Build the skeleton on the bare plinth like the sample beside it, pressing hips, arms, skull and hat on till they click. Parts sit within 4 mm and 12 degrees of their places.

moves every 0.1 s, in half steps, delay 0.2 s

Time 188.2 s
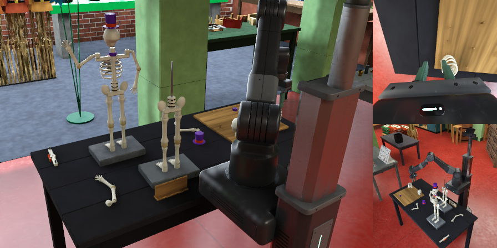C526 R604668649505600497435505576034e570556582

R514500526
hold
hold
hold
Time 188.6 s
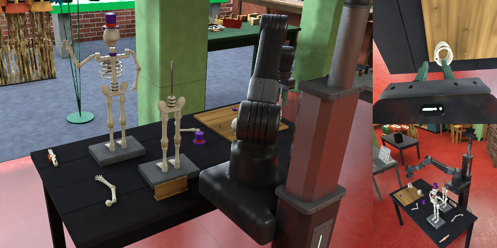C526 R610670661501600497445503584034e575568588

R499498499
hold
R497498497
hold
hold
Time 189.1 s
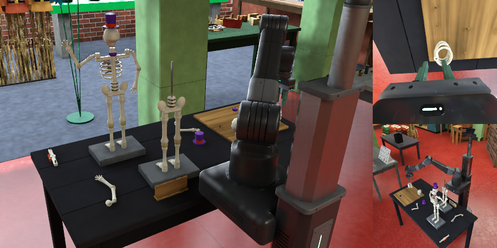C526 R610670661501600497445503583034e575568588

hold
R499518499500502500500
R497540500499502499500
R497550500
R497546500
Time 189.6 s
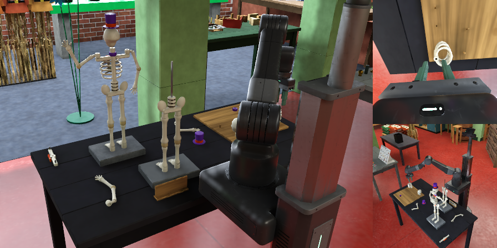C526 R610671661501600497445503584034e574569588

R499540499
R500534497
R500518497
hold
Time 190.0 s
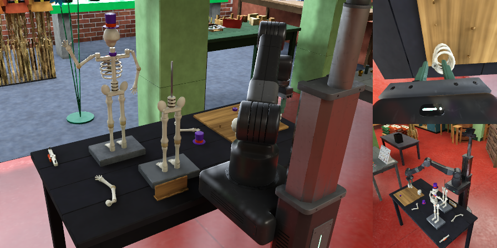C526 R609682662502600497446504584034e575575591

hold
R500496497500500500465
hold
hold
hold
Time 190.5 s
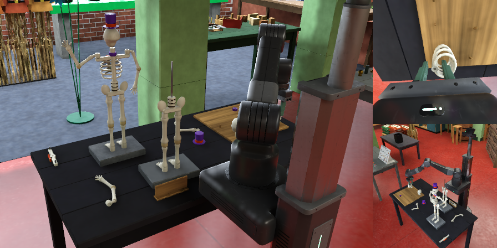C526 R610684662502600497446504584034e575577592

R499498499
hold
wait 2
R499470499
R497442497
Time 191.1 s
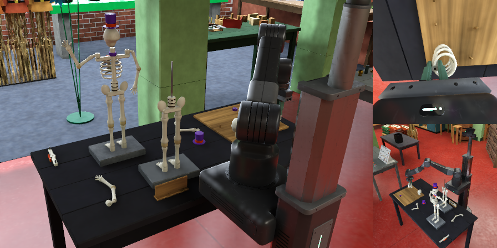C526 R610684662502600496446504584014e575577592

R487430487500500497500
R473434473499500496500
R454436456496500493500
R440436442493500490500
